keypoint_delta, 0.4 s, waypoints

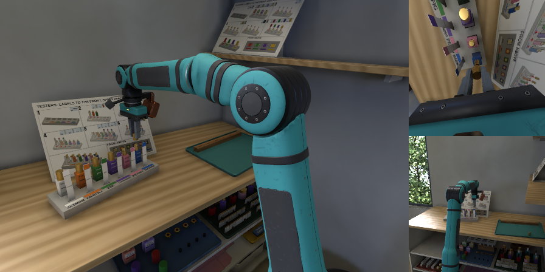R -258 335 790, 0 100 0, -80 0 60, 19. Camera 488, 2 38 92, 100 -5 0

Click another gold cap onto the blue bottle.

R502520502481501509511500486
